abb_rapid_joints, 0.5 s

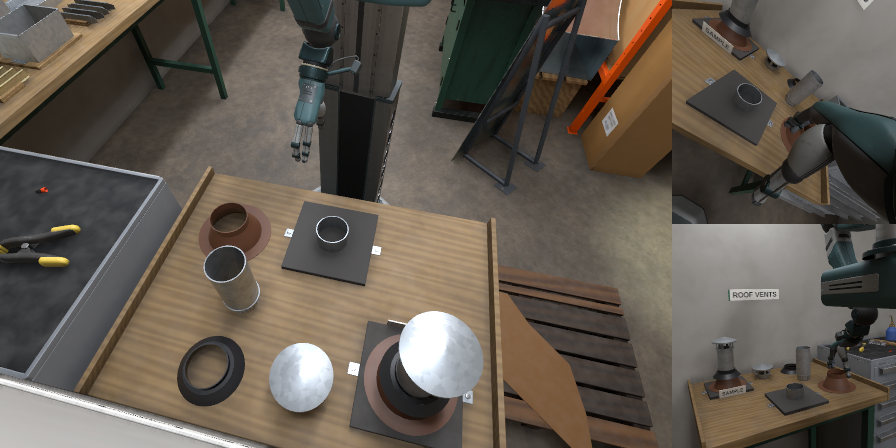R joints 0 67 147 -71 0, 335 18 162, 0 0 -100, 100 0 0, 96, tips 15 -12 123, 21 106 124, 4 106 125. Torso joints 965. Base. Camera 906 288 729, -53 -19 -82, -35 94 1
MoveAbsJ [-0.5,67.1,146.7,-70.8,0.4], vmax, fine, tool0;
g_MoveTo 96.0;
Set_thumb [15.0,-12.0,123.1];
Set_index [21.2,105.6,124.3];
Set_middle [4.0,106.3,125.3];
Set_torso [964.5];
Set_base [0.0,0.0,0.0];

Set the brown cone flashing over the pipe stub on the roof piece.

MoveAbsJ [2.5,67.3,144.0,-69.5,4.4], vmax, fine, tool0;
g_MoveTo 93.8;
Set_thumb [15.1,-9.9,123.4];
Set_index [21.2,103.4,124.6];
Set_middle [4.0,103.7,125.3];
